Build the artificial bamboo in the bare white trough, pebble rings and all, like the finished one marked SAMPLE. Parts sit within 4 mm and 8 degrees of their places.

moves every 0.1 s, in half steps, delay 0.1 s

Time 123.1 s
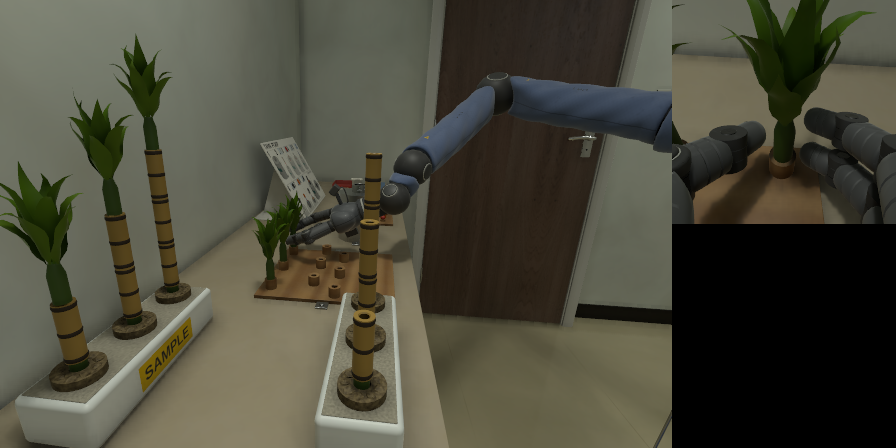C517 R477577459410541512514500599026t500475676i515524678m485523678e621484524

Rt500504500i500495500m500494500
Rt500504500i500495500m500494500
Rt500504500i500496500m500495500
Rt500504500i500495500m500494500
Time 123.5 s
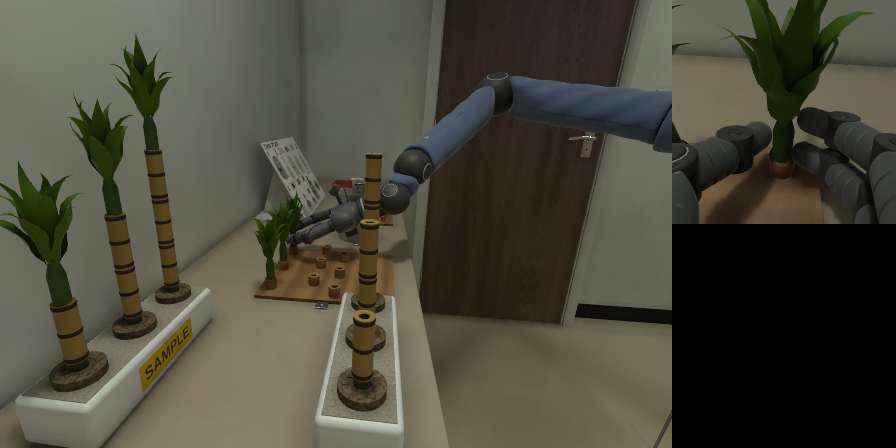C517 R477577459410541512514500599015t500480676i515518678m485517679e621484524

Rt500499500i500495500m500499499
Rt500499500i500495500
Ri500495500
Ri500495500
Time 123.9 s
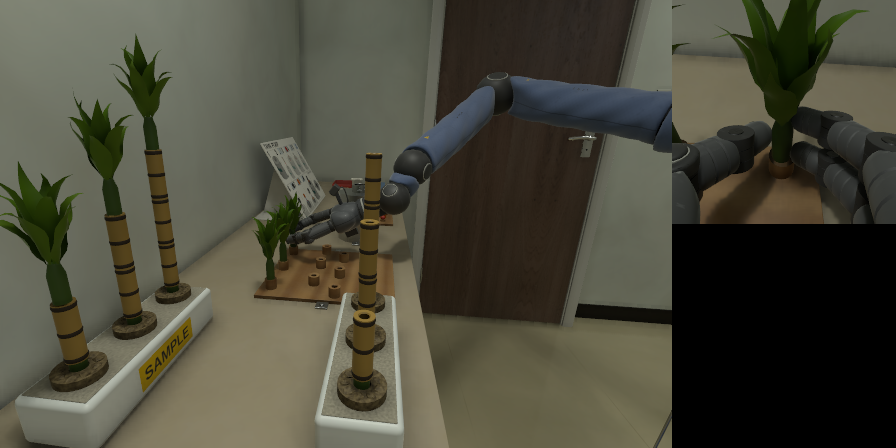C517 R477576459410541512514500599014t500479677i515513678m485516678e621484524

Rt500502500i500499500m500499500
Rt500505498i500498498m500497499
Rt500508497i500497498m500495498
Rt500508497i500495498m500494498
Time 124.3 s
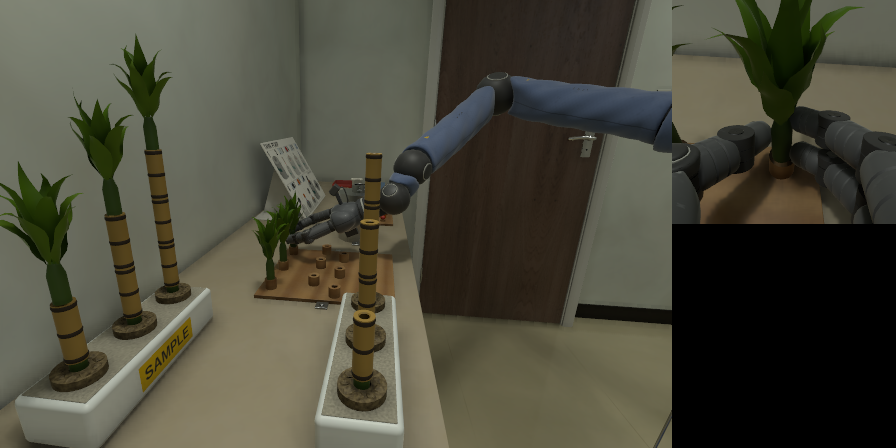C517 R477577459410541512514500599012t500480676i515513678m485516678e621484524

R501494497
R501478497i500494498
R503458497
R507432495
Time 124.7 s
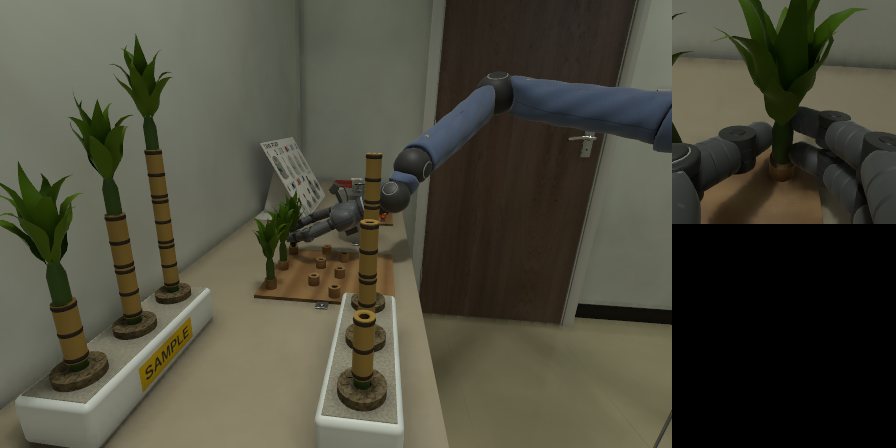C517 R476574459410541512514500599011t500481676i515513678m485515678e622484524

R512416493500498500500
R530408479
R548412464500498500500e526456507
R560420450500498500500e520456501
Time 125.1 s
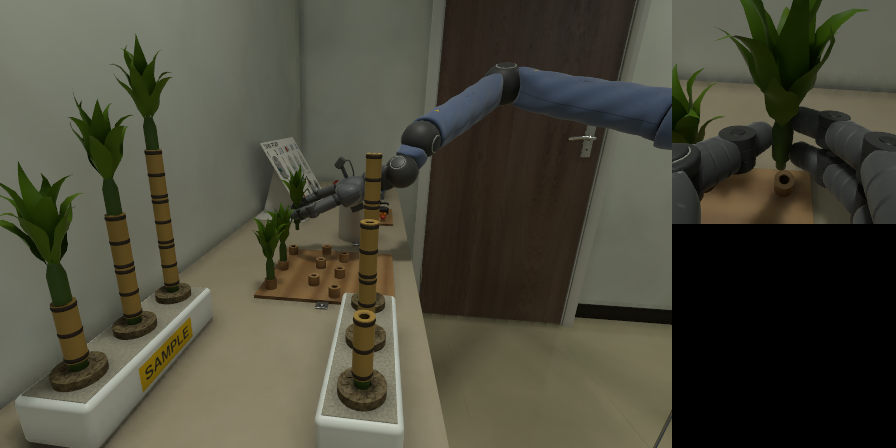C517 R482555455409540511512501599011t500481676i515513678m485515678e628474527

R565432442502496499500e516460498
R561436432e504460488
R551434424501496497500e493456477
R540434417e481452464
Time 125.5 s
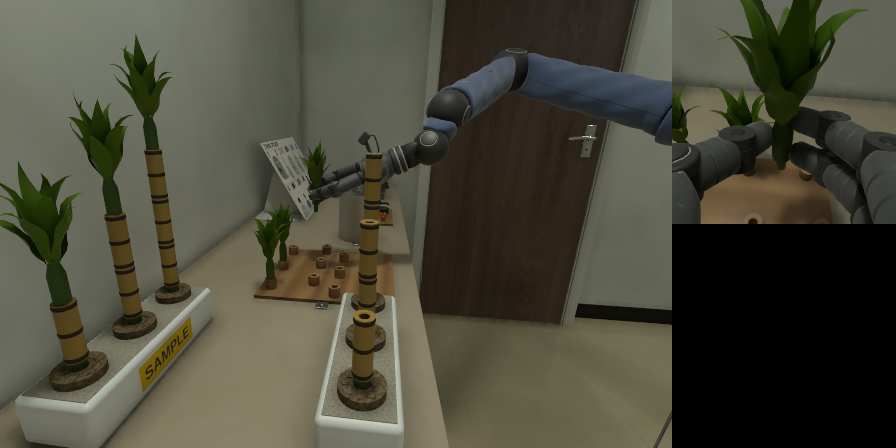C517 R494542443409541509509500600011t500481676i515513678m485515678e630465525

R534434411499496498500e476450456
R526434410500496500500e473448448
R524434409
R524436409502496499500
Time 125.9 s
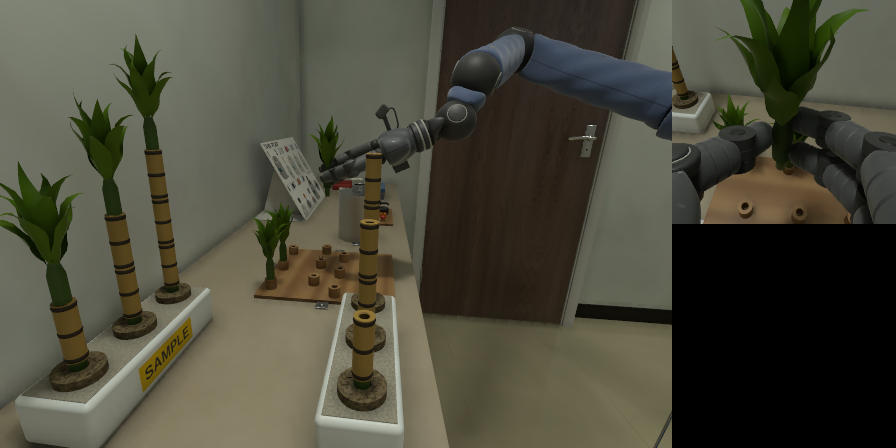C517 R500529425409541506507500600011t500481676i515513678m485515678e624453514

R526436408
R529438411499496498500e479444437
R531440410499496498500e483442436
R533440409500496500500e484444433
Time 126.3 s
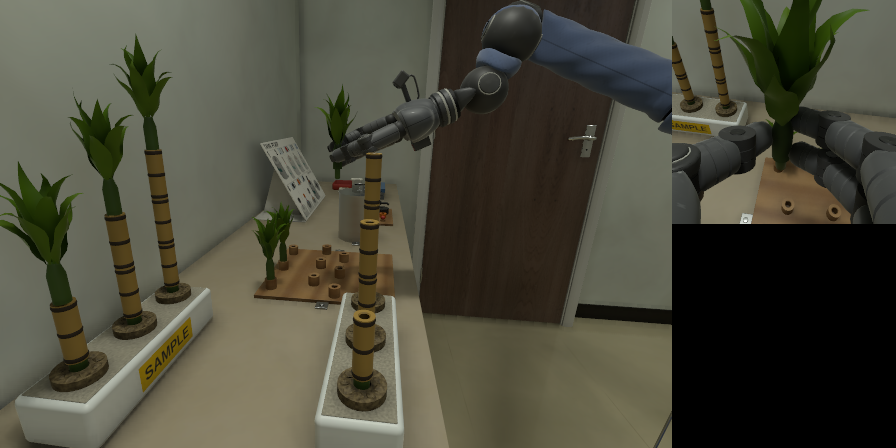C517 R506516406409542503503500600011t500481676i515513678m485515678e620441500

R532442408502496499500e485448431
R532444408e487450430
R532444408500498500500e489452429
R532452412500498500500e492456430
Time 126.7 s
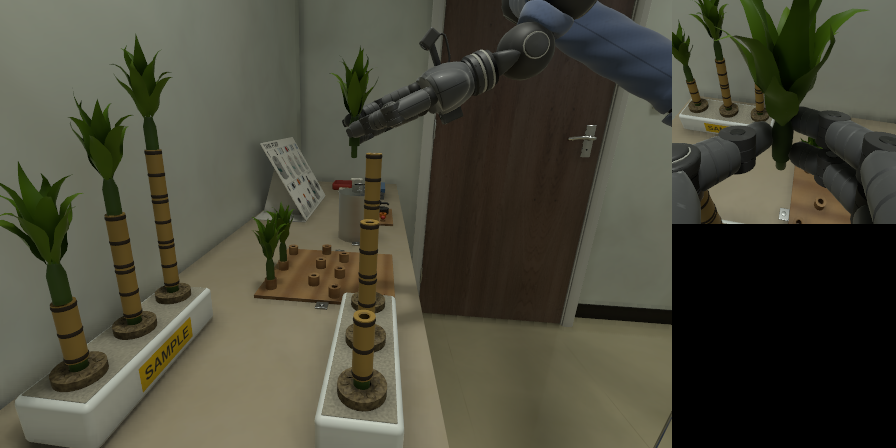C517 R512505388409542501501500600011t500481676i515513678m485515678e618429485

R528456420500498500500e494462436
R522468435e493472451
R516474453500498500500e497480465
R509488473e496492484
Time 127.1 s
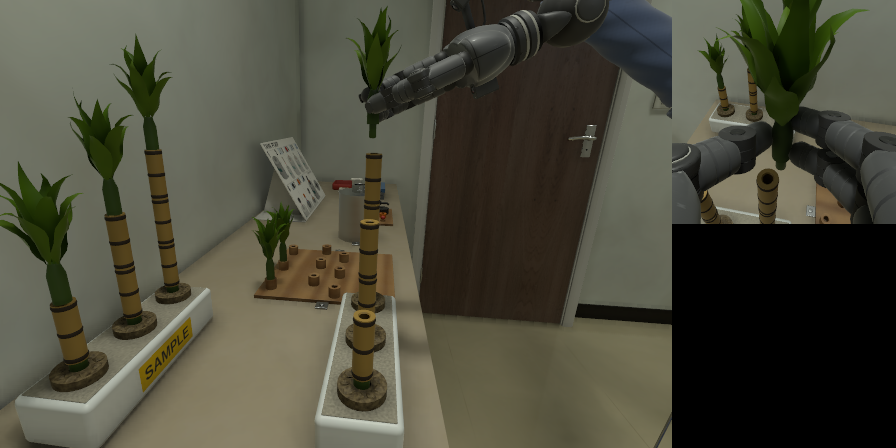C517 R517499375409542500500500600011t500481676i515513678m485515678e617423474

R504494490e497502499
hold
hold
R504504499499500503500
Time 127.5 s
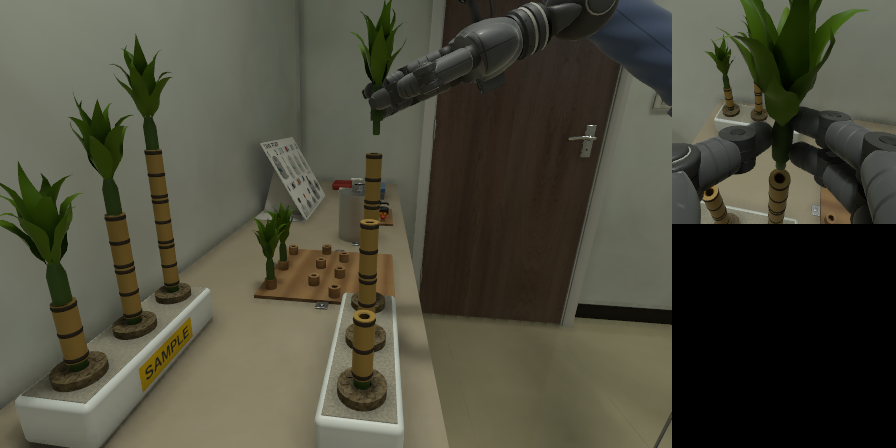C517 R517498373409542499499500600011t500481676i515513678m485515678e617421472

R504512499498500505500
R502518499498500505500
R500518500498500505500
R502516499
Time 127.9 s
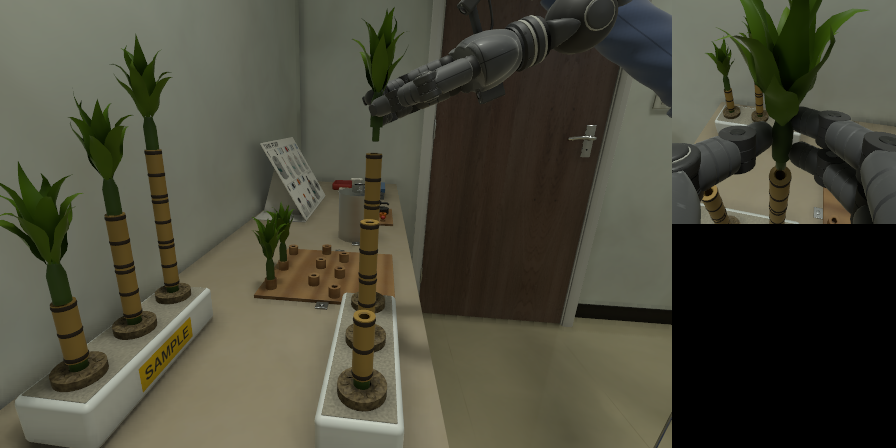C517 R517501373408539499499502600011t500481676i515513678m485515678e615423472

R503514497
R503512497
R503514497
R501516497
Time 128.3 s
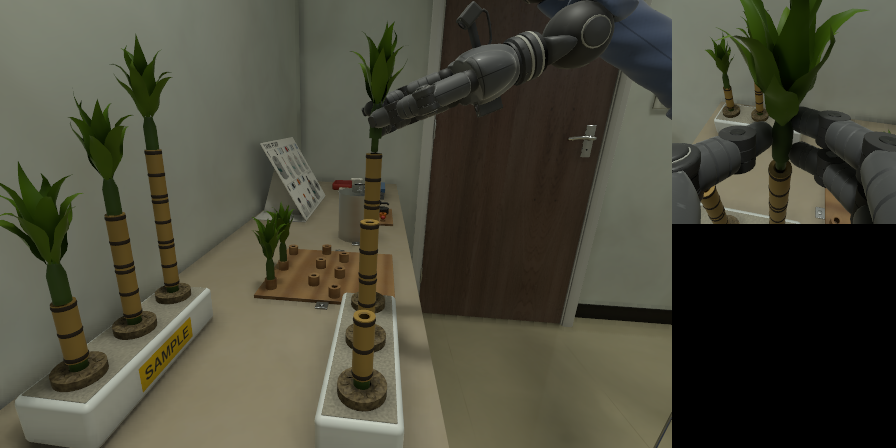C517 R517505373408539499499502600011t500481676i515513678m485515678e614425472

R501518497
R501518497
R503516497
R503508497
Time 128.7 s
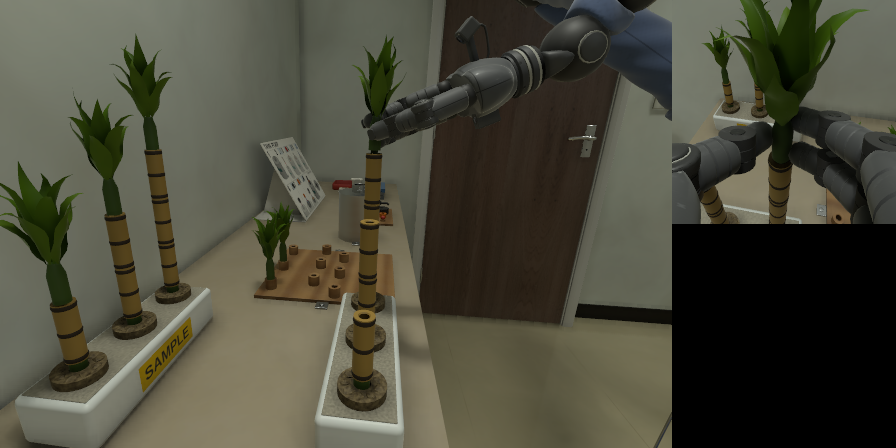C517 R517508373408539499499502600011t500481676i515513678m485515678e612426471

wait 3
Rt500504499i500495498m500496499
Rt500501500i500498500m500499500
Rt500499500i500501500m500501500
Rt500498500i500502500m500502500
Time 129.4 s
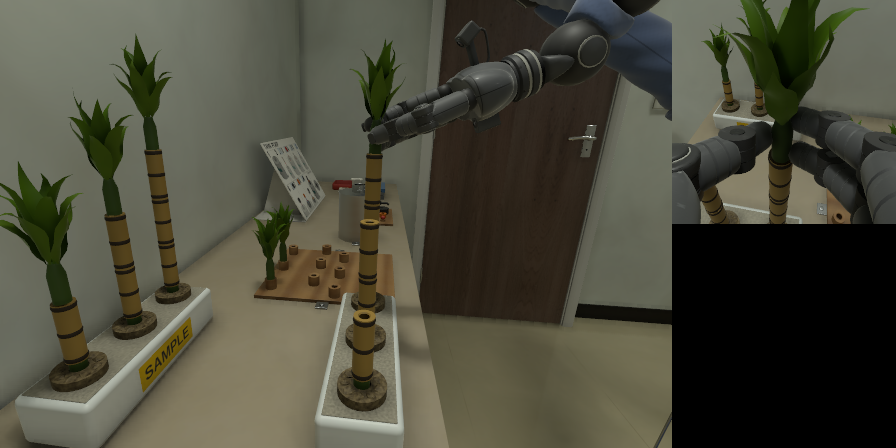C517 R517509373408539499499502600012t500480676i515513678m485516678e611427471

Rt500497500i500504500m500504500
Rt500496500i500505500m500505500
R501496497t500491500i500513500m500510500
Rt500494500
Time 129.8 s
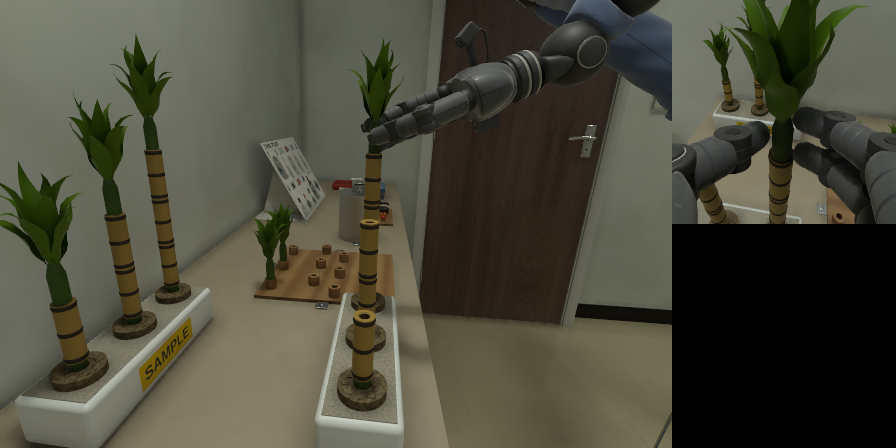C517 R517509373408539499499502600020t500476676i515517678m485520678e611427471

hold
Rm500503500
hold
hold
R506496498
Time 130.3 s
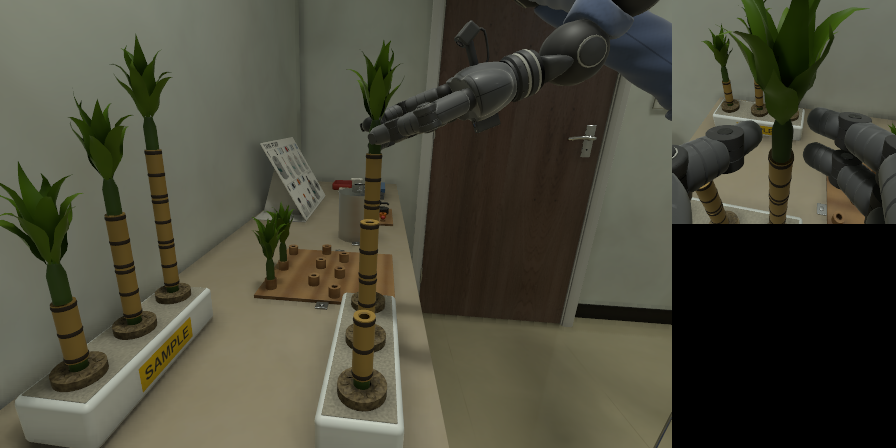C517 R517509373408539499499502600034t500471676i515528678m485527678e611427471

R521496498
R538498498e513482495
R547504505e525464488
R548514518e533458487
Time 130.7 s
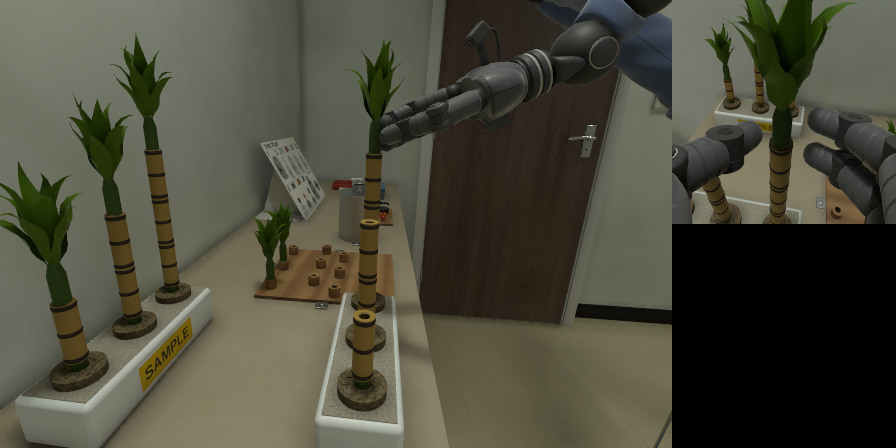C517 R522509374408539498499502600034t500471676i515528678m485527678e613425470

R533532539502502499500e520486513
R515548559e495538552
R495562573501504497500e481570581
R484568579e484574584
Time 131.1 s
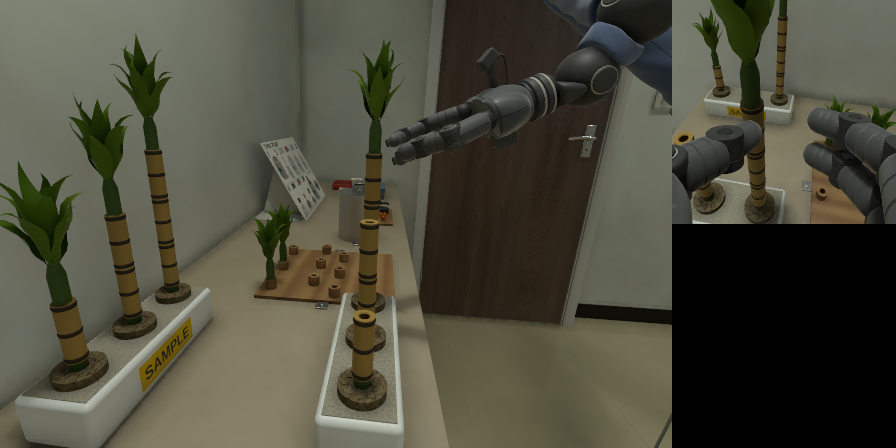C517 R527517383408539500500501600034t500471676i515528678m485527678e617422473

R478568575500504500500e491572581
R474564571e495574579
R467568569502504499500
R459568566
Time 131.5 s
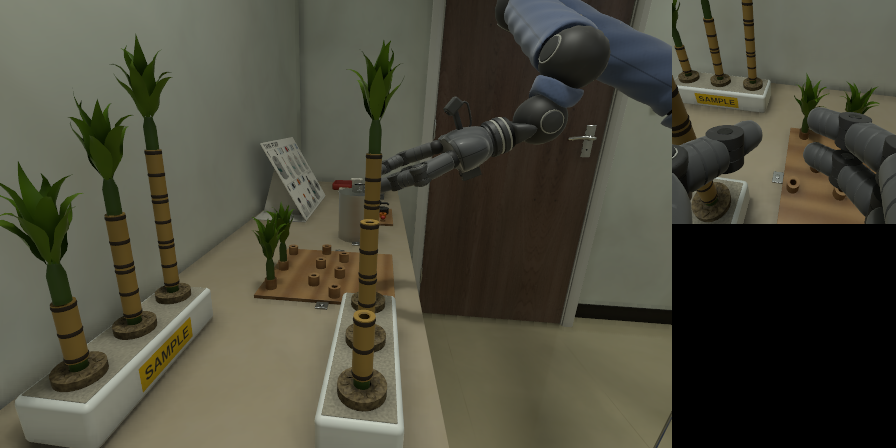C517 R521533401408539503503501600034t500471676i515528678m485527678e614440492

R450570559499504498500
R443570553e500580560
R438568549500502500500
R439568546502502499500
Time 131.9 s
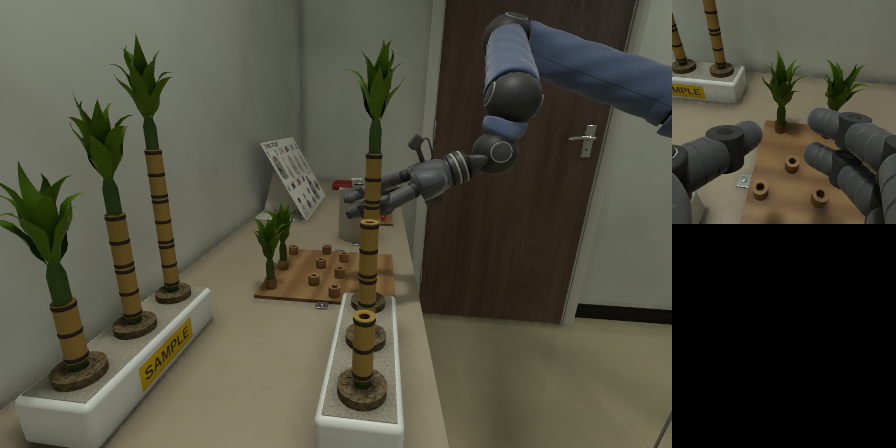C517 R510547412409540505506501600034t500471676i515528678m485527678e613452501

R439566548500504500500
R440568550e499558530
R441566552500502500500e501566534
R439564552e501574536
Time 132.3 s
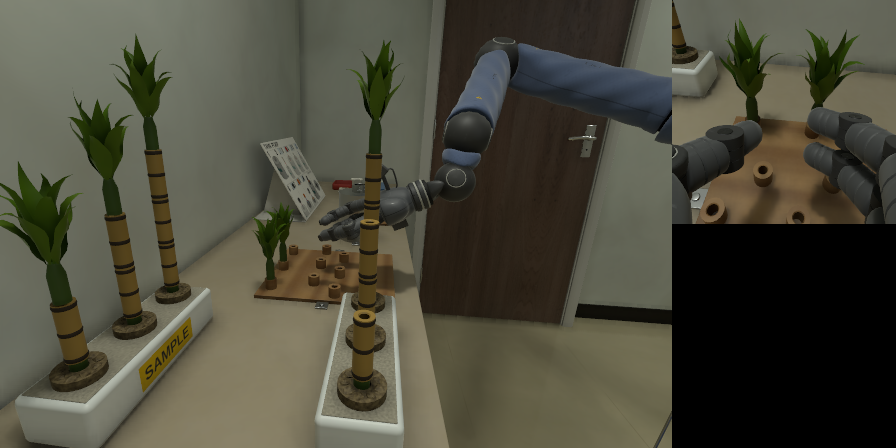C517 R497562423409541508509500600034t500471676i515528678m485527678e612465508

R436562551500502500500e503590540
R436556545e497576525
R435538532e491544506
R436516517e483524490
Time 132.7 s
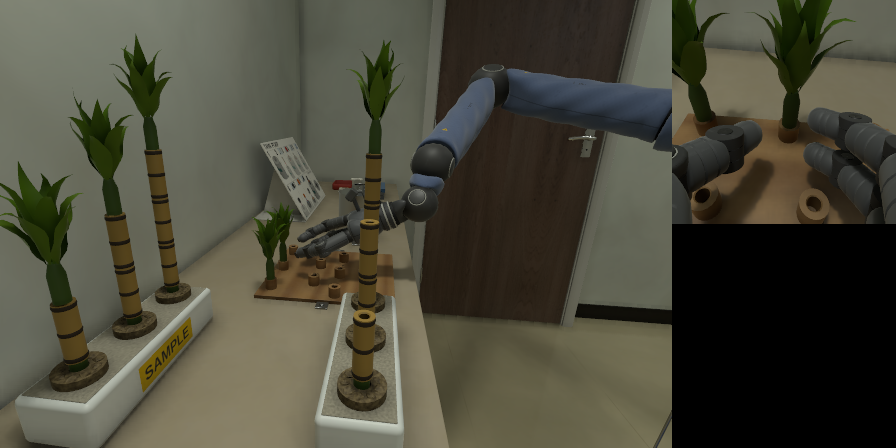C517 R484575434409541510511500599034t500471676i515528678m485527678e612480514

R447502506e483512485
R462498502
R480494499
hold
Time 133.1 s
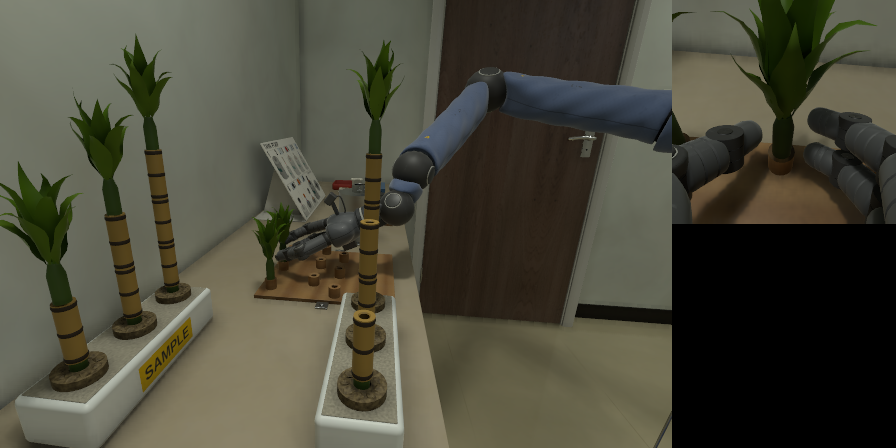C517 R474577436409541509510500599034t500471676i515528678m485527678e609483512

hold
hold
R502496495t500503500i500497500m500497500
R504496494t500503499i500497499m500498499
Rt500503500i500496500m500497500
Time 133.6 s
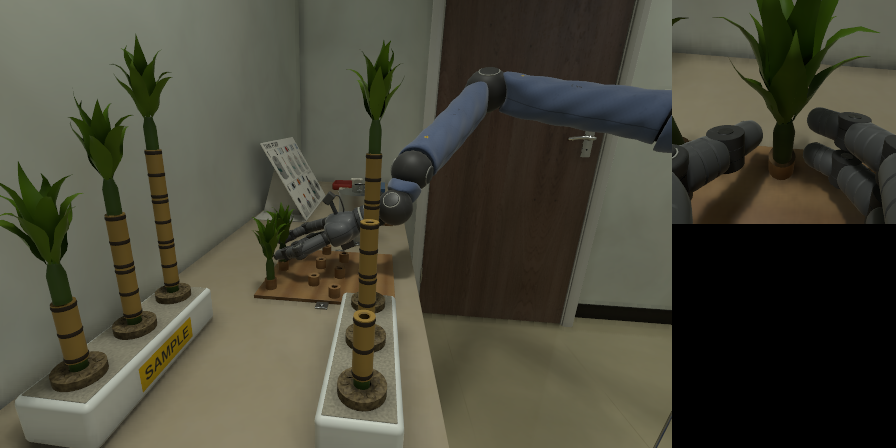C517 R474576436409541509510500600032t500472676i515527678m485526678e609483511

Rt500504500i500495500m500496500
hold
Rt500504500i500495500m500496500
Rt500504500i500495500m500496500
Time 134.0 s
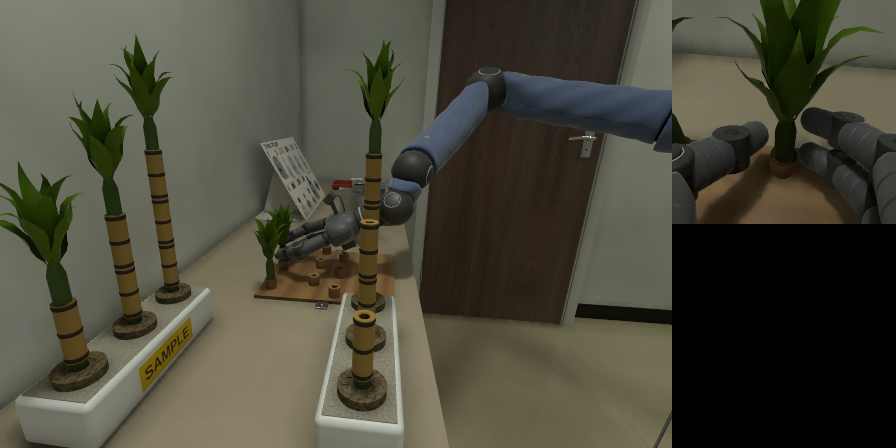C517 R474576436409541509510500600022t500477676i515521678m485522678e609483511

Rt500504500i500495500m500496500
Rt500504500i500495500m500496500
Rt500504500i500495500m500496500
Rt500504500i500495500m500496500
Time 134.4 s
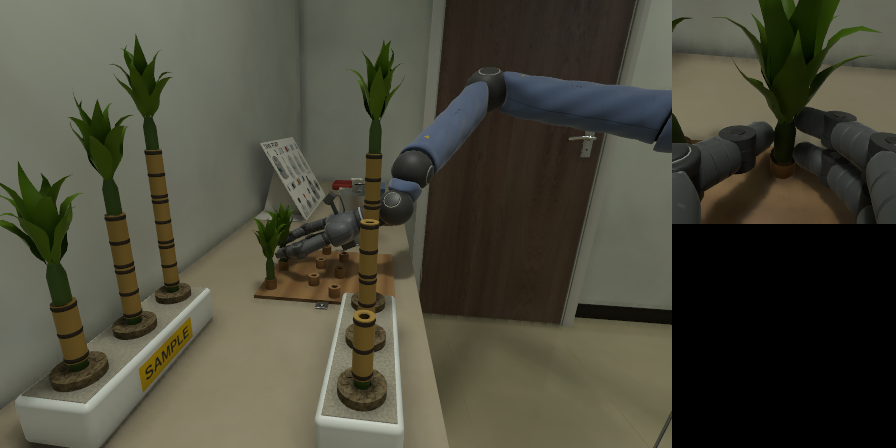C517 R474576436409541509510500600013t500481676i515516678m485518678e609483511

Rt500499500i500499500m500496500
Rt500502499i500498499m500499500
Rt500505498i500496498m500498499
Rt500509497i500494498m500496498
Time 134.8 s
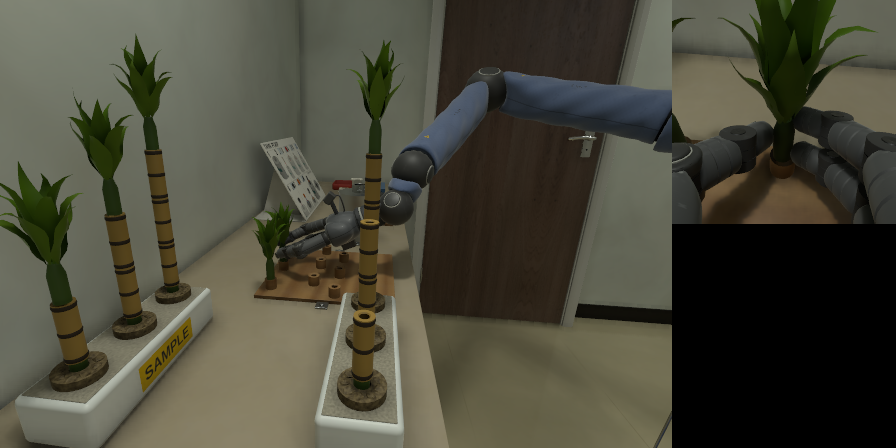C517 R474576436409541509510500600012t500481676i515515678m485517678e609483511

R501494497i500494498
R501478497m500495498
R501456497
R507430495
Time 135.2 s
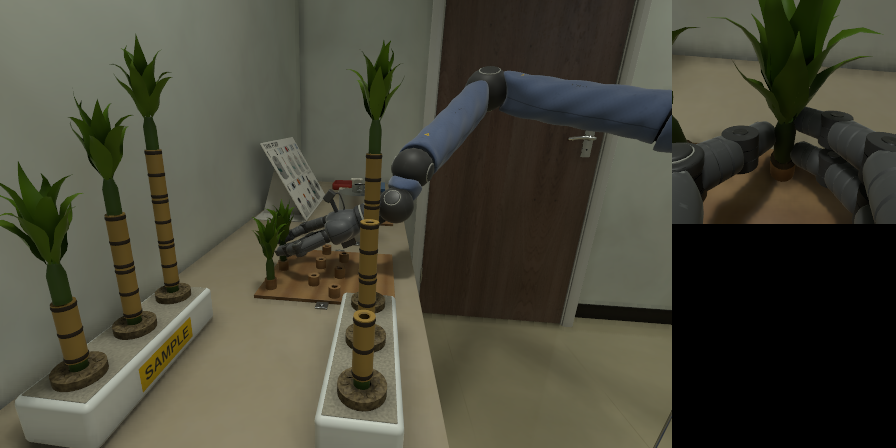C517 R474573435409541509510500600010t500483676i515515678m485516678e610481512

R513412490
R530404479
R549408466502498499500
R564418455e516452498
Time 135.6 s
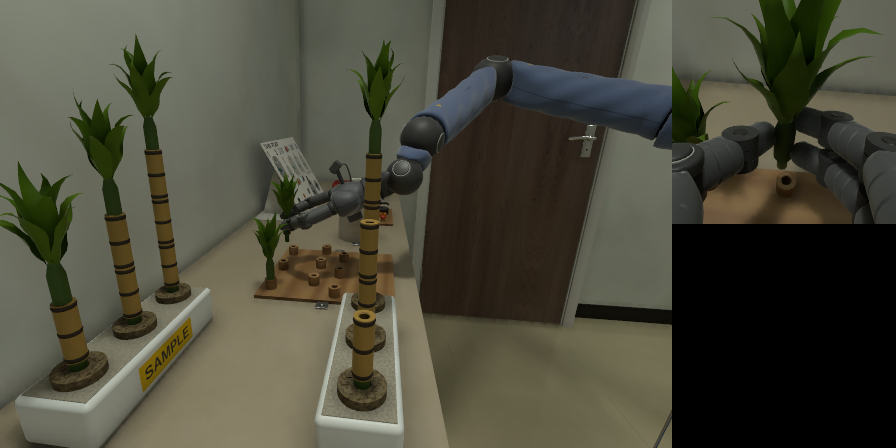C517 R480555432409541508509500600010t500483676i515515678m485516678e614472513

R574428447500498500500e512454493
R580438442500498500500e508456488
R582446441502498499500
R585452438501498497500
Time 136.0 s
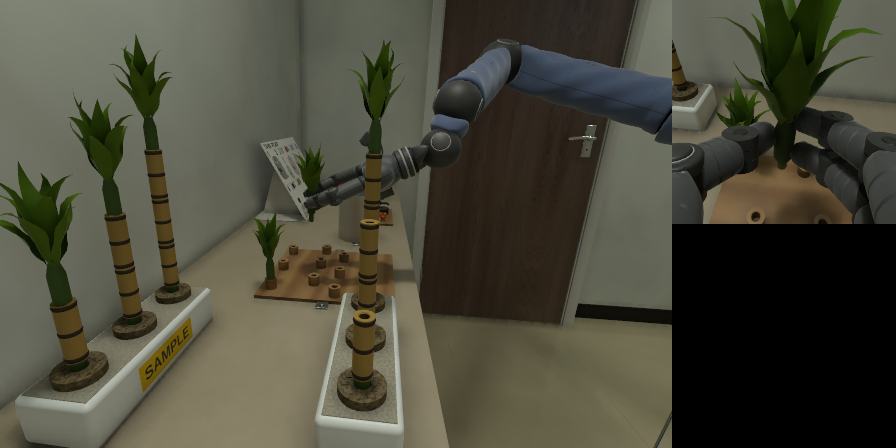C517 R493543423409540506507500600010t500483676i515515678m485516678e616465512

R586458435501498497500
R585460434500498500500e493446460
R586462429500496500500
R585466427
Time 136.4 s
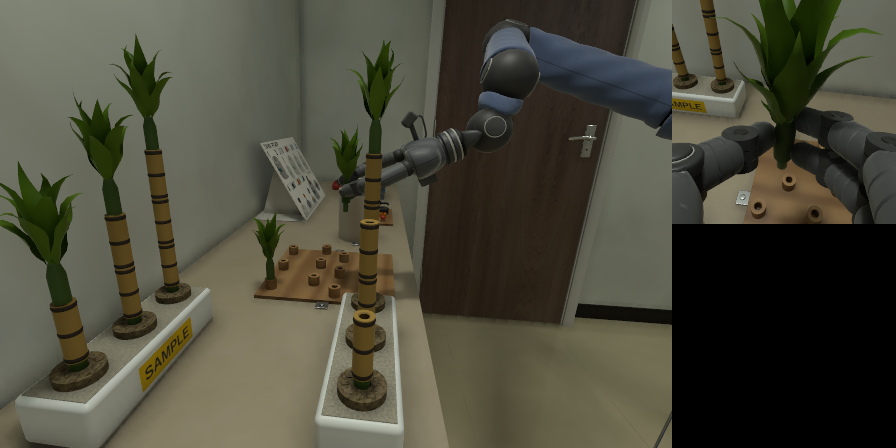C517 R513533408409540503504501600010t500483676i515515678m485516678e616451503

R583470422501498497500
R578478415501498497500e475432405
R572484411502498499500e472432391
R565492405502498499500e467440380
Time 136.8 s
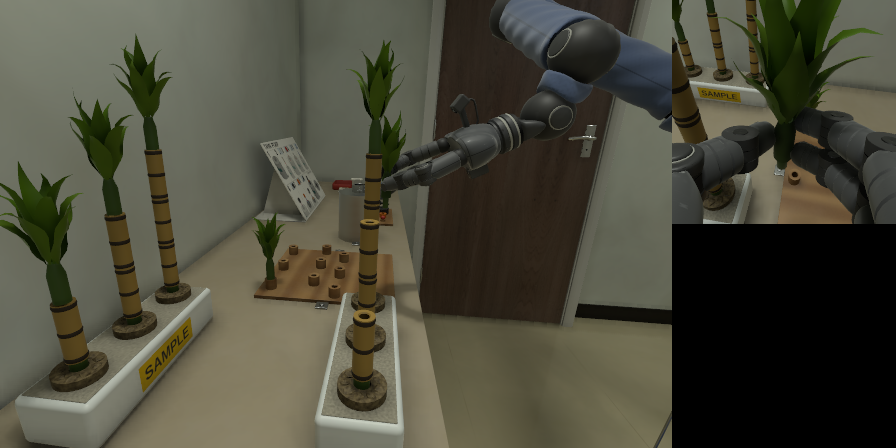C517 R527529394409541501502501600010t500483676i515515678m485516678e612441490

R556496398502498499500e466448371
R542496395501498497500e481438361
R528492396500498500500e501426357
R510482397500498500500e525416359
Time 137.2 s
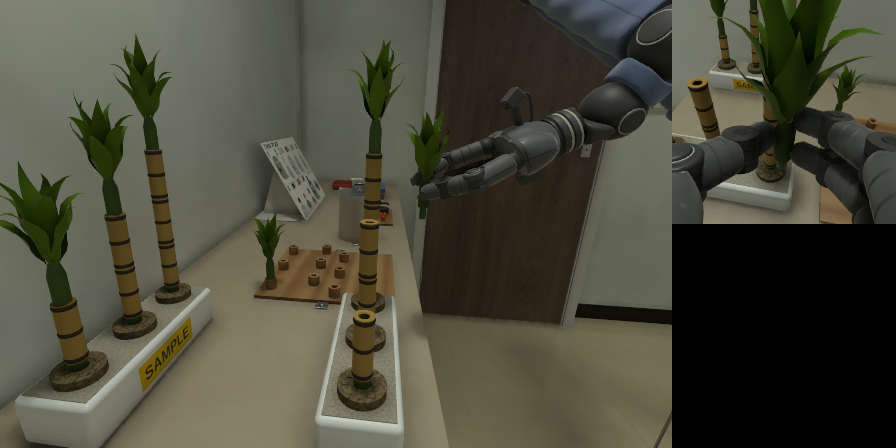C517 R537528374409542500500500600010t500483676i515515678m485516678e607428463

R492476398e544414366
R464466411501496497500e534444413
R439462428e507488474
R420464456499496498500e487518520
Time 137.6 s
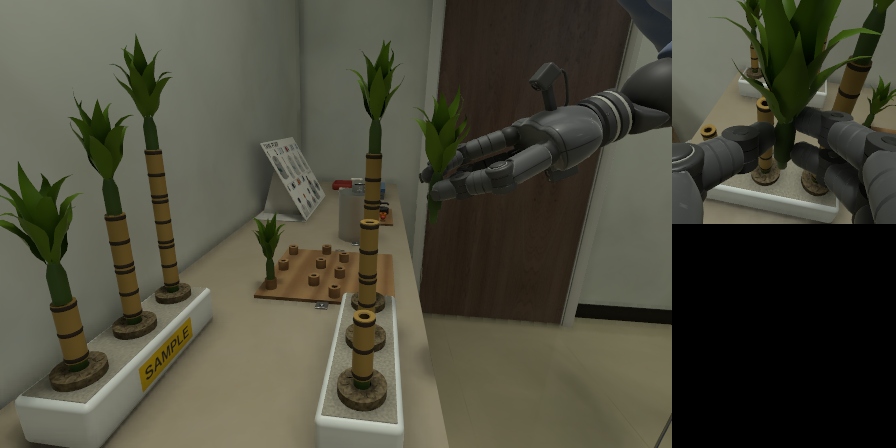C517 R533523354409542499498499600010t500483676i515515678m485516678e614411435

R413466477e471538546
R428470492e468542556
R445478498e475534546
R470486499e488520529
